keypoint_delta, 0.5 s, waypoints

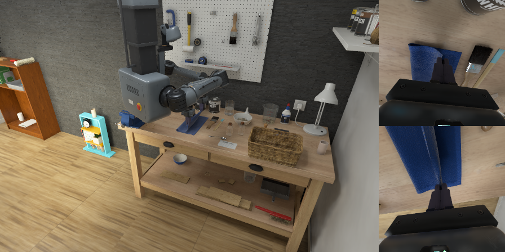R -6 855 1539, 0 100 0, 91 -1 -42, 4. L 108 856 1787, 0 100 0, 91 0 -42, 4. Base. Camera 1812, 0 50 87, 100 0 0

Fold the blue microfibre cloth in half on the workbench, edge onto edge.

R535546483486500506511501495 L534545486513501494487501505 B500500500
